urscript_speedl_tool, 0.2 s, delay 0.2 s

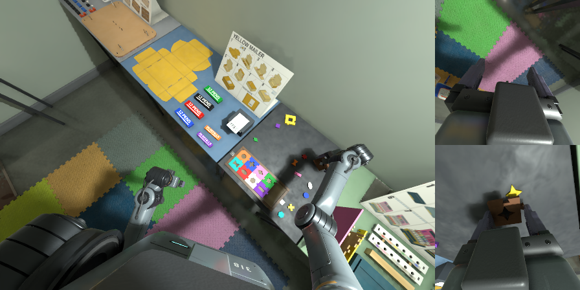R 582 787 153, 0 100 0, 35 0 -94, 69. L -227 776 58, 0 100 0, 96 0 -29, 94. Base. Camera 834, 0 95 31, 100 0 0

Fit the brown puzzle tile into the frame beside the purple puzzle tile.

speedl(in_tool([0.000, 0.000, 0.000, 0.00, 0.00, 0.00]), a=5) # right
rq_move(94) # right
speedl(in_tool([0.000, 0.000, 0.000, 0.00, 0.00, 0.00]), a=5) # left
rq_move(0) # left
set_base([0.003, 0.003, -0.09])
